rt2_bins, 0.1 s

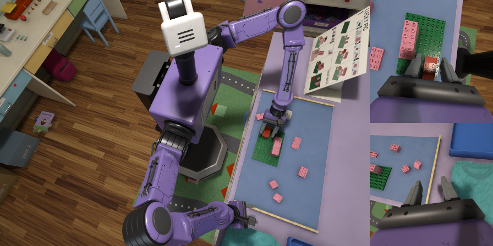R 431 -347 146, 67 24 -71, 34 -94 0, 48. L 418 55 67, -1 -54 -84, -100 2 0, 48. Base. Camera 258 -362 1077, -24 30 -92, 92 36 -13

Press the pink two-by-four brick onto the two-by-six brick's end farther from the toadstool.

0 128 128 128 128 128 128 124 126 134 135 124 128 137 124 128 128 128
